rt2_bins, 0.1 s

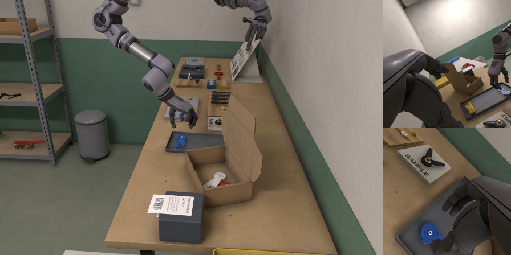R 166 -264 891, 0 0 -100, 74 68 0, 52, tips 15 13 125, 23 80 126, 5 80 126, -11 40 66, -27 37 60. L 240 152 1150, 0 -58 -82, -34 77 -54, 96, tips 15 12 123, 26 -105 124, 5 -106 125, -11 -40 66, -27 -38 60. Base. Camera 860 -1228 1468, -50 74 -44, 83 56 0

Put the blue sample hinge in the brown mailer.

0 128 128 120 128 128 128 118 128 128 128 128 128 128 128 128 128 128 128 128 128 128 128 128 128 128 128 128 128 0 128 128 128 128 128 128 128 128 128 128 128 128 128 128 128 128 128 128
